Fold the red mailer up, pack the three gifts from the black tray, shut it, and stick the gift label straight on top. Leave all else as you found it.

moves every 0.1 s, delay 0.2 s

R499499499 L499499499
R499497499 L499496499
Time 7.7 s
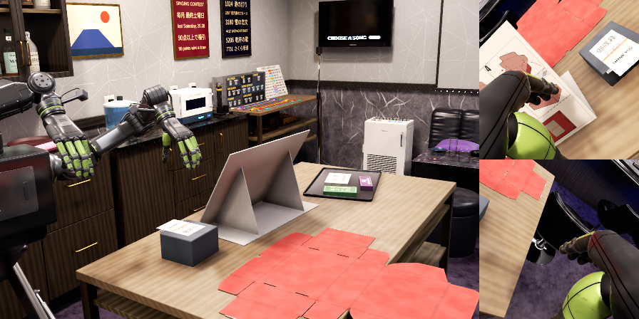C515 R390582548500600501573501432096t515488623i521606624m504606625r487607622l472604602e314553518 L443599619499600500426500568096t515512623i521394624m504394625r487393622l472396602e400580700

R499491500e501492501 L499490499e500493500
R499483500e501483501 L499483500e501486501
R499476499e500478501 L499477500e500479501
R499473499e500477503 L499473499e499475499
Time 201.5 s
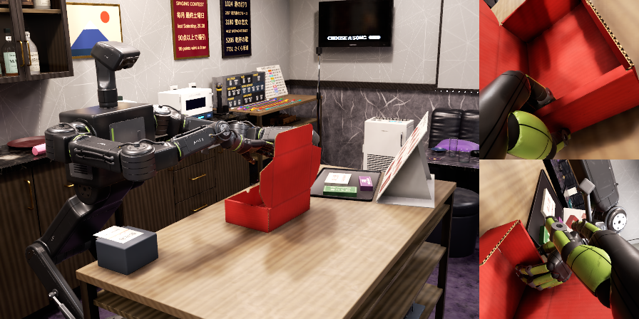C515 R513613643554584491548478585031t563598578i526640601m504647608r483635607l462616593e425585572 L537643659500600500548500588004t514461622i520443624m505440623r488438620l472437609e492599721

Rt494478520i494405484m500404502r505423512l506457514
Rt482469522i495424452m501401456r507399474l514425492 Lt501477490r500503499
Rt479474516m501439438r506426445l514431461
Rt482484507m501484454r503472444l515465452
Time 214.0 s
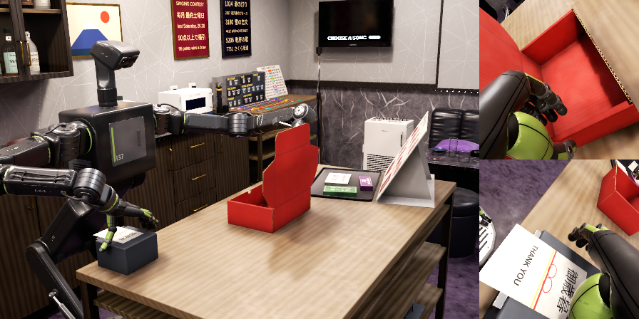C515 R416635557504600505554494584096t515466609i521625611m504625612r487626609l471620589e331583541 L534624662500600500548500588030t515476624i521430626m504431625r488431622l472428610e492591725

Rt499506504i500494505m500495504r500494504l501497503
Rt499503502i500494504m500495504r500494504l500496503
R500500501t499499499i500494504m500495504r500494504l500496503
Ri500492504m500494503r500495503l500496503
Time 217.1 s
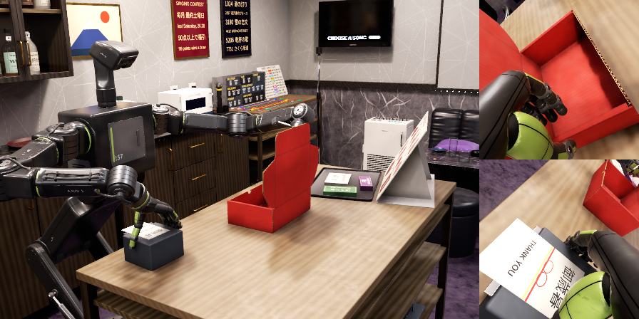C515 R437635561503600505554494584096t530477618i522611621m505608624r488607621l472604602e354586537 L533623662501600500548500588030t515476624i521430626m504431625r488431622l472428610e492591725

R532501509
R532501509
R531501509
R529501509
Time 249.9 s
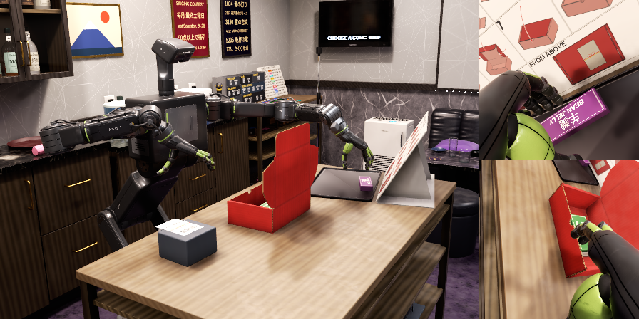C515 R448612634500600500594500535096t515464606i521629607m504630608r488631604l469625583e354578621 L604630706499600500401499516066t515493624i521413625m504412625r488412621l474413610e541585777

L507500501
hold
hold
hold
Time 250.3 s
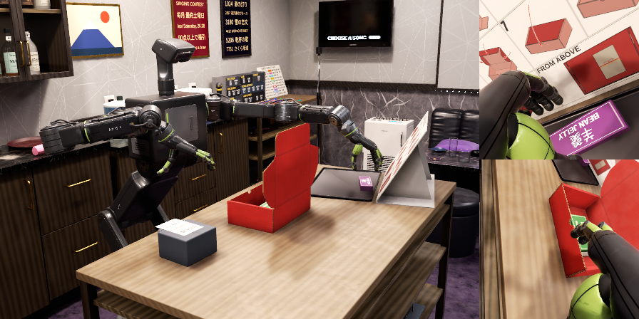C515 R448612634500600500594500535096t515464606i521629607m504630608r488631604l469625583e353578621 L611631707500600500401500514066t515493624i521413625m504412625r488412621l474413610e541586772

hold
hold
L499499499
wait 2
L499499500
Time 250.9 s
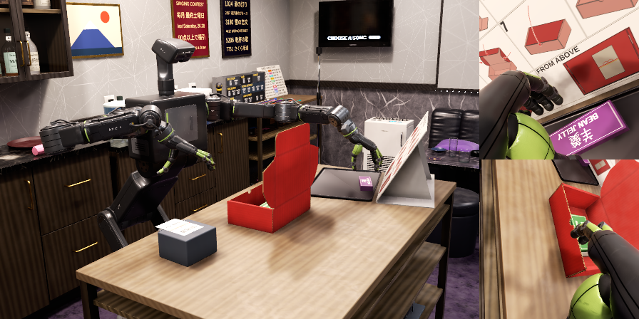C515 R448612634500600500594500535096t515464606i521629607m504630608r488631604l469625583e353578621 L611631707500600500401500514066t515493624i521413625m504412625r488412621l474413610e541586772

hold
L499501501t500496500i500504500m500505500r500505500l499501499
L500509503t500494500i500503500m500502500l499501499
L500517505500501500500t500496500i500504500m500504500l499500499
L500520506t500493500i500504500l499498498
L500518505t499500500i500501500m500501500l499496498
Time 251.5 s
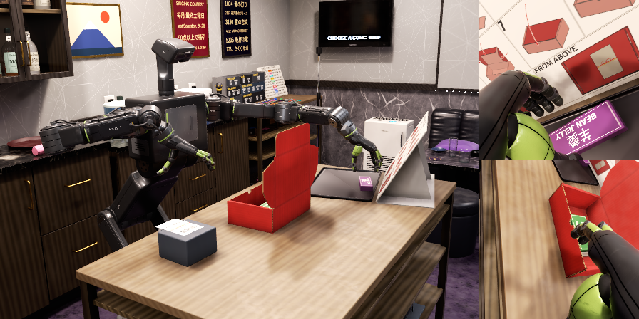C515 R448612634500600500594500535096t515464606i521629607m504630608r488631604l469625583e353578621 L611633707500600500401500514060t515491624i521416625m504415625r488415621l474417611e541587772

L500515503t500501500m500501500l499498498
L499512502500501500500
L497508501e500501501
L496506501e500499502
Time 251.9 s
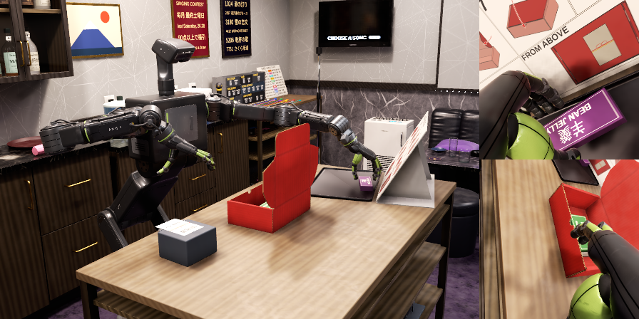C515 R448612634500600500594500535096t515464606i521629607m504630608r488631604l469625583e353578621 L612641709500600500401500515055t515488624i521418625m504417625r488417621l473414609e540590773

L495505501
L495504501
L497502501
hold
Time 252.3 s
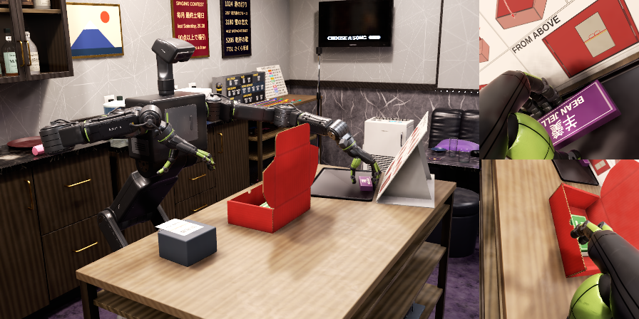C515 R448612634500600500594500535096t515464606i521629607m504630608r488631604l469625583e353578621 L610645709500600500401500516057t515489624i521417625m504417625r488417621l472414609e540591775

hold
Lt500494500i500506500m500506500r500506500l500508500
Lt500488500i500512500m500512500r500512500l500513500
Lt500488500i500512500m500512500r500512500
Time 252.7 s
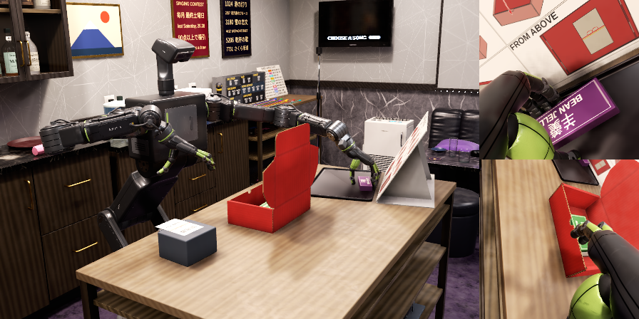C515 R448612634500600500594500535096t515464606i521629607m504630608r488631604l469625583e353578621 L610646709500600500401500516057t515489624i521417625m504417625r488417621l472415609e540591775

Lt500499500i500499500m500498500r500502500l500501500
Lt500494498i500499499m500496499
Lt501485497i500503499m500498499r500497500
Lt501482496i500507499m500502499r500501500
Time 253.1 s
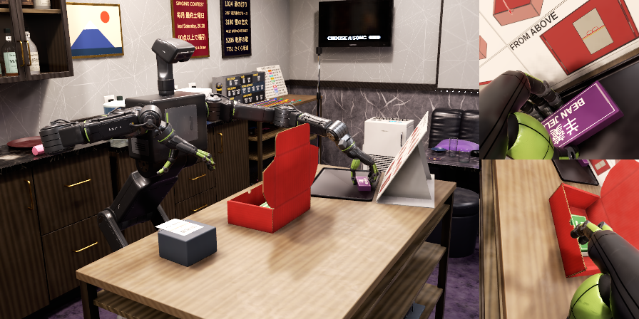C515 R448612634500600500594500535096t515464606i521629607m504630608r488631604l469625583e353578621 L610646709500600500401500516044t515483625i521424626m504424626r488426622l473425609e540591775

Lt501481496i500512498m500506499r500504499
Li500514498m500508499l500505500
Lr500505499
hold
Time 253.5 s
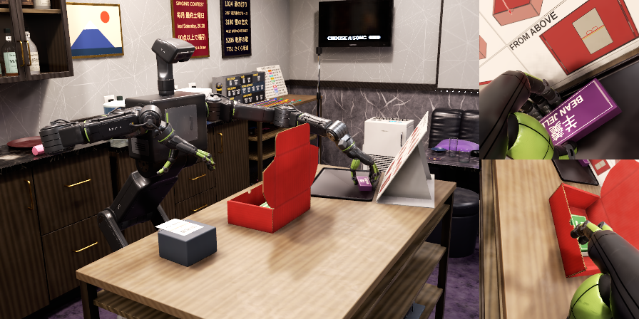C515 R448612634500600500594500535096t515464606i521629607m504630608r488631604l469625583e353578621 L610646709500600500401500516040t516478624i521423625m504423625r488424622l473423609e540591775

Lt501481496r500503500
Lr500503500
L499498501
hold
L499498501
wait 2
L499491501
L499483501
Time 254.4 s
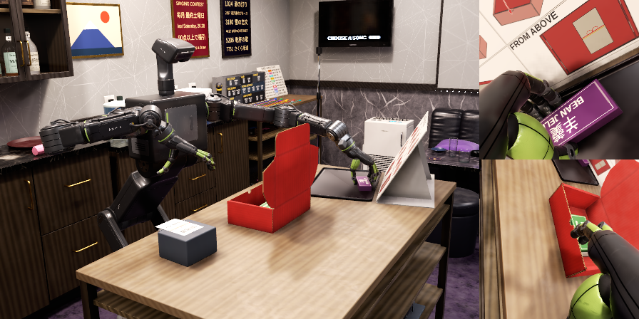C515 R448612634500600500594500535096t515464606i521629607m504630608r488631604l469625583e353578621 L610646709500600500401500516040t516479624i521424625m504425625r487425622l473428609e540591775

L499477500
L499473500
L499465500t500480495r500504499
L496458499
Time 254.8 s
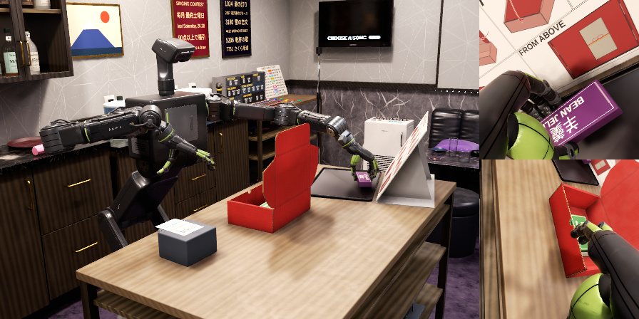C515 R448612634500600500594500535096t515464606i521629607m504630608r488631604l469625583e353578621 L610640709500600500401500516040t516479624i521425625m504425625r487425622l473428609e540589775

L483459495500501500500
L470465491499503500500
L459474487500504500500e499489512
L452482484500504500500
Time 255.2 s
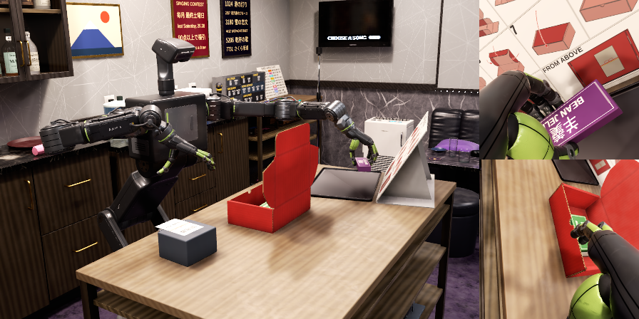C515 R449612634500600500594500535096t515464606i521629607m504630608r488631604l469625583e353578621 L607625708500600500401500516040t516480624i521425625m504425625r487426621l473428609e541583777

L449487483500505500500
L450487483500505501500
L450487482500505501500
L449488481500505501500e501495491
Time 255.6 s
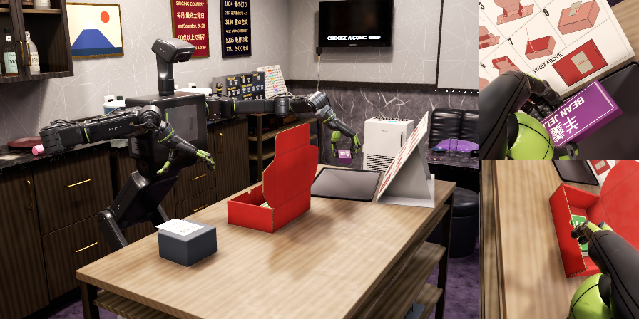C515 R448612634500600500594500535096t515464606i521629607m504630608r488631604l469625583e353578621 L587616702501600500403501523040t516480624i521425625m504425625r487426621l473428609e541580781

L450490480500505501500e501493487
L451491478500505500500t499480495r501503500e502495482
Re500500500 L451494476500505500500e501496477
L452495473500505501500
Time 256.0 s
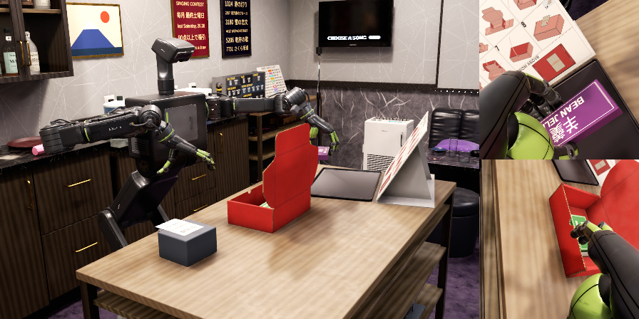C515 R448612634500600500594500535096t515464606i521629607m504630608r488631604l469625583e354578621 L565611695500600500405500530040t516480624i521425625m504425625r487426621l473428609e541578778

L453498472501505501500
L455497470500506500500
L457502468500506500500
L460505466500505501500e493499460
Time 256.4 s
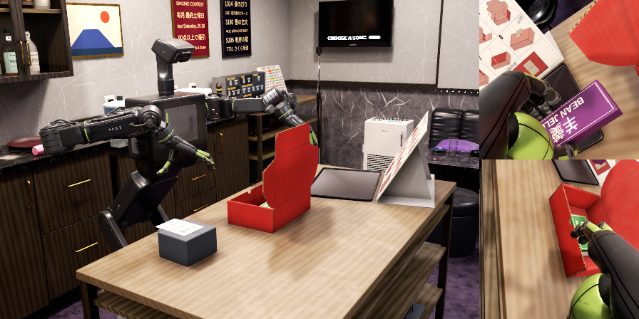C515 R448612634500600500594500535096t515464606i521629607m504630608r488631604l469625583e354578621 L544610684500600500407500537040t515479624i521425625m504425625r488425622l473428609e540577766

L462508464500505501500e490500458
L463508463499506500500e488501460
L464510463499506500500
L465510463499505500500
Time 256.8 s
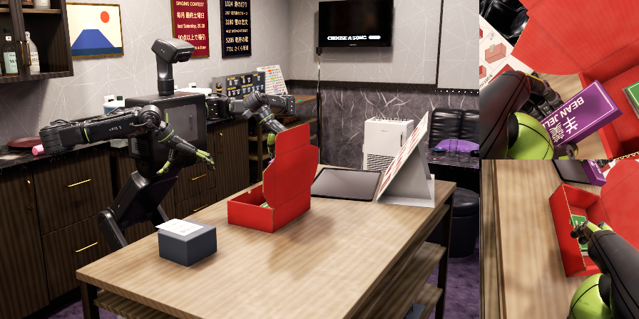C515 R448612634500600500594500535096t515464606i521629607m504630608r488631604l469625583e354578621 L526612670500600501410499544040t515479624i521425625m504425625r488425622l473428609e537577748

L467510464500505500500
L470510466500505500500
L475508473499504500500
L482505481499503500500e487501481
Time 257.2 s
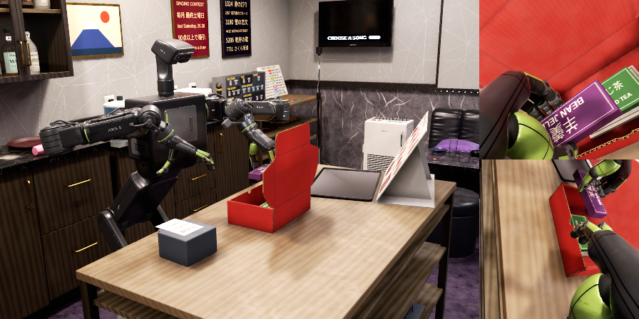C515 R448612634500600500594500535096t515464606i521629607m504630608r488631604l469625583e354578620 L510617653500600501414500552040t515479624i521425625m504425625r488425622l473428609e528579731

L490501491e492498490
hold
L500499502
hold
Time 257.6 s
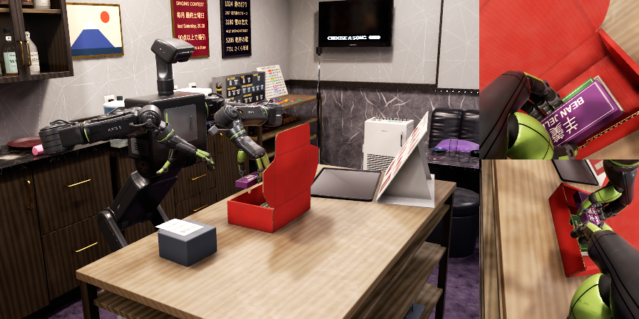C515 R448612634500600500594500535096t515464606i521629607m504630608r488631604l469625583e354578620 L501620644500600500417500556040t515479624i521425625m504425625r488425622l473428609e522579722

hold
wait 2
L501499502
hold
hold
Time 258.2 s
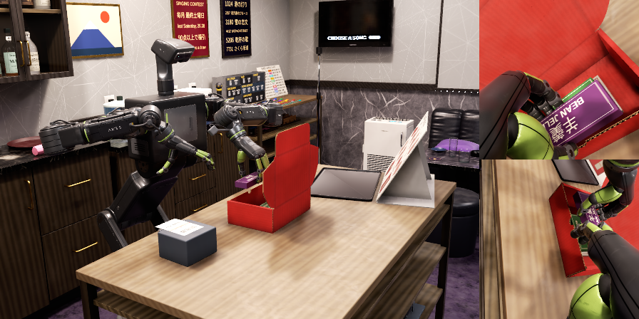C515 R448612634500600500594500535096t515464606i521629607m504630608r488631604l469625583e354578620 L501620644500600500417500555040t515479624i521425625m504425625r488425622l473428609e522580723

hold
L508499497
L517500491
L525503486
L528507484
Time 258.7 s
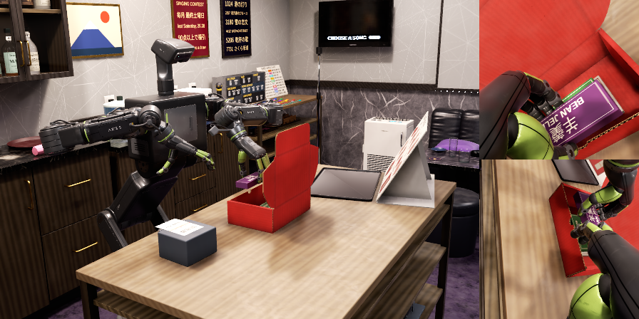C515 R448612634500600500594500535096t515464606i521629607m504630608r488631604l469625583e354578620 L503620644500600500417500555040t515479624i521425625m504425625r488425622l473428609e522580723

L523517488
L514525493
L505526498e499511500
L501521501
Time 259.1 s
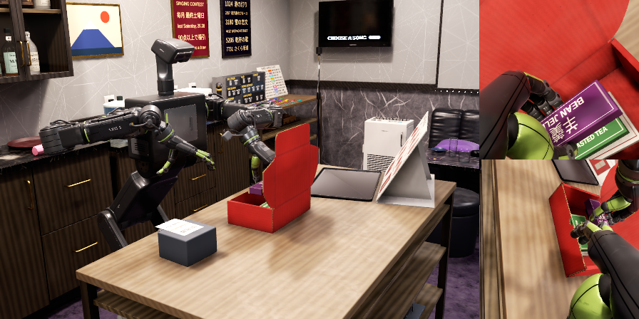C515 R448612634500600500594500535096t515464606i521629607m504630608r488631604l469625583e354578620 L513625637500600501417499555040t515479624i521425625m504425625r488425622l473428609e522582722

L500515501t501480495i499512498m501506498r500504499
L500511501
L499508501
L499506502
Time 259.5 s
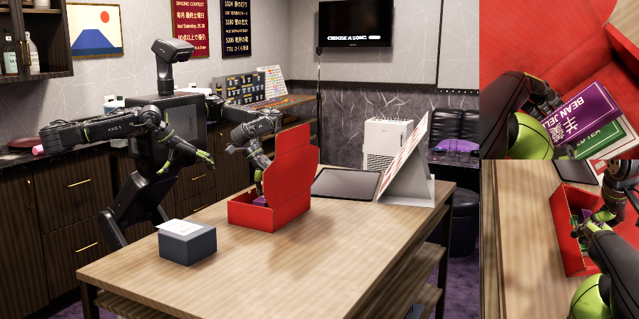C515 R448612634500600500594500535096t515464606i521629607m504630608r488631604l469625583e354578621 L515635636500600500417500555040t515479624i521425625m504425625r488425622l473428609e521587722

L500503502
hold
L500499501
hold
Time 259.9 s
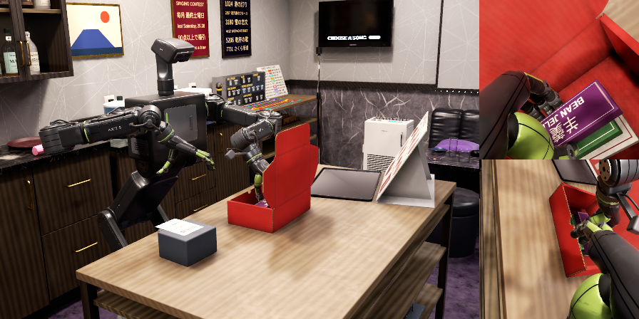C515 R448612634500600500594500535096t515464606i521629607m504630608r488631604l469625583e354578621 L515638636500600500417500556040t516480624i520425625m504425625r488426622l473428609e521589722

Lt500485497i500509499m500504499r500503500
Lt500495500i500503500m500501500r500501500
Lt500501500i500499500m500499500r500499500l500499500
Lt500503500i500497500m500497500r500497500l500496500
Lt500504500i500495500m500495500r500494500l500494500
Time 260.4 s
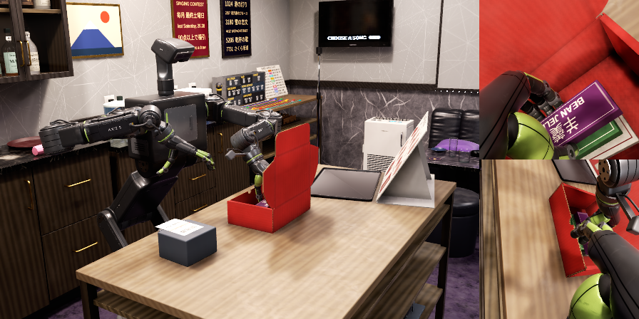C515 R448612634500600500594500535096t515464606i521629607m504630608r488631604l469625583e354578621 L515639636500600500417500555042t516481625i521424626m504424625r488425622l473428609e521589722

Lt500510500i500491500m500491500r500491500l500488500
Lt500508500i500494500m500494500l500492500
Li500497500
Lt500501500l500497500
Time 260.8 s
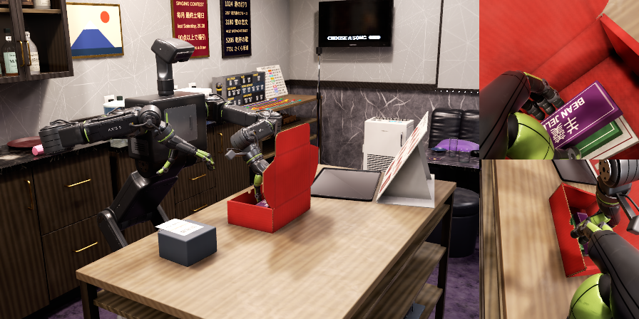C515 R448612634500600500594500535096t515464606i521629607m504630608r488631604l469625583e354578621 L515638636500600500417500555055t516488625i521417626m504418625r488418622l473418609e521589722

hold
L500498502
L500490502
L500481501
L498473502
L496468503t500495500i500505500m500505500r500505500l500505500
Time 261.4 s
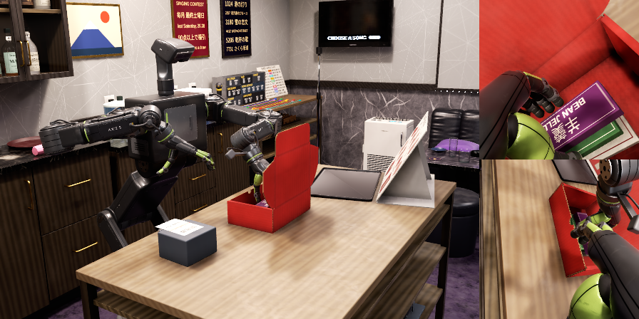C515 R448612634500600500594500535096t515464606i521629607m504630608r488631604l469625583e354578621 L515637636500600500417500555059t515490625i521416626m504416625r488416622l473414609e521588722

L497460504499500499500i500510500e501478499
L498454505498500497500i500505500m500505500r500505500l500505500e501473501
L498450506498500496500t499496500i500505500m500505500r500505500l500505500
L499449506497500495500t499496500m500505500r500505500
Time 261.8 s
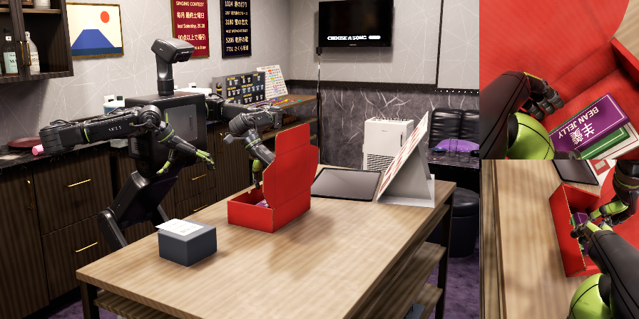C515 R448612634500600500594500535096t515464606i521629607m504630608r488631604l469625583e354578620 L514623636500600499417501555052t516487625i521420626m504420625r488419622l473418609e522581722

L500449505497500494500t500496500
L500449505496500494500t500498499i500502499m500500501
L499449506496500494500t501492499i500505499m500502500e496472502
L500449506496500494500t500499500i501500500m500501500e495470503
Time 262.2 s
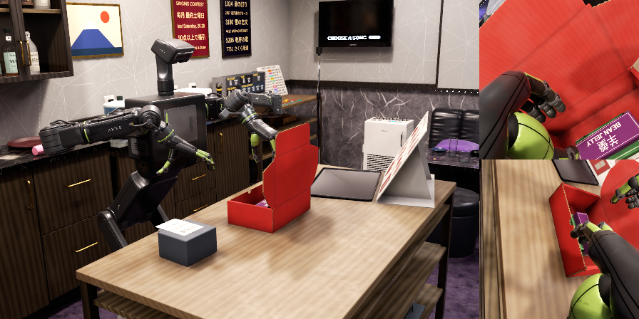C515 R448612634500600500594500535096t515464606i521629607m504630608r488631604l469625583e354578620 L514602638508600495417510555043t515483625i521425626m504425625r488425622l473422609e522570723

L500451506497500494500m500501500
L500456506497500495500
L499463504497500496500i500499500
L499473503498500497500
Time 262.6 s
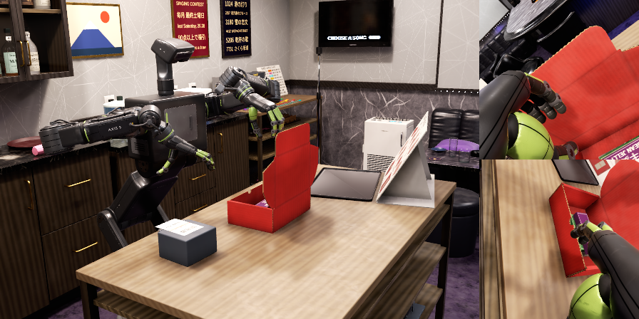C515 R448612634500600500594500535096t515464606i521629607m504630608r488631604l469625583e354578620 L514578640518598488419521554039t515480624i521426625m504426625r488425622l473422609e519556725

L500486503499500498500
L500495502
hold
hold
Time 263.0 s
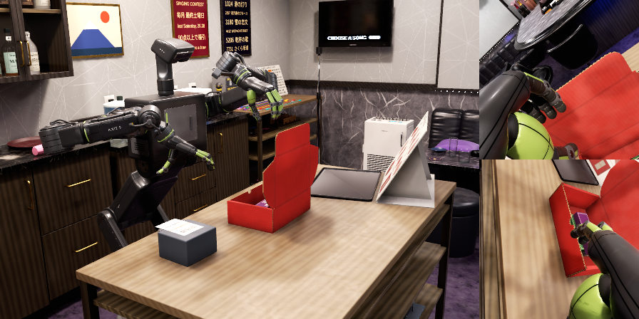C515 R448612634500600500594500535096t515464606i521629607m504630608r488631604l469625583e354578620 L514568640521597486420526554040t515481624i521426625m504426626r488425622l473422609e518552725

hold
Rt500502502i500497503m500499501r500500501
Rt502508508i500492509m500493506r500497504l500499502 L500499502
Rt502515513i500485513m500489510r500489510l501495507
Rt499520513i500477514m500481514r499485512l502486514
Rt501517509i500485509m500486510r499484512l502484515
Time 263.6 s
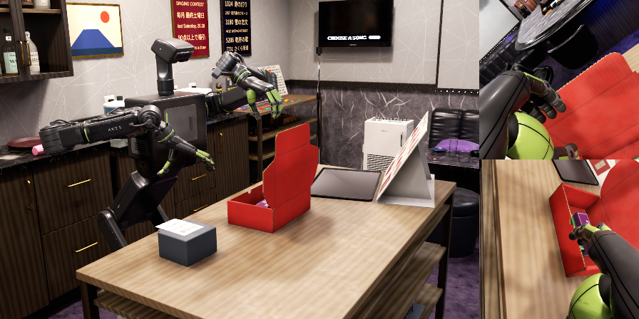C515 R448612634500600500594500535096t516468611i521625612m504627612r488629606l469625584e354578620 L514568640522597486420526554040t515481624i521426625m504426626r488425622l473422609e518552725

Rt499511505i500491505m500488507
Rt500505502m500493503r500490505l500494505
Rl501495503
Rt499500500 L501499501
